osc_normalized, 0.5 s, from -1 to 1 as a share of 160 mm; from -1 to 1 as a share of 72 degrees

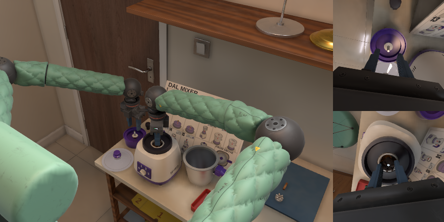R 696 201 173, 0 0 -100, 81 59 0, 29. L 760 399 100, 0 0 -100, 4 -100 0, 42. Base. Camera -12 -413 1039, 62 50 -61, 63 -78 0

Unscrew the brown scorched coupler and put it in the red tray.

[0.000, 0.000, 0.002, -0.002, 0.002, 0.789, 0.65, 0.000, 0.000, 0.000, 0.000, 0.000, 0.000, 0.23, 0.000, 0.000, 0.000]
